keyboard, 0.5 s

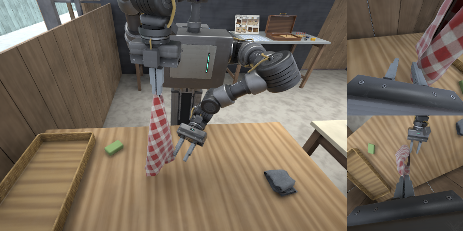R -37 226 407, 0 100 0, 98 0 -21, 2. L 41 522 429, -47 42 -77, -85 0 52, 34. Base. Camera 683, 2 61 79, 100 -3 0

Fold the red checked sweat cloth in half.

R> x2 L> a18 f2 w8
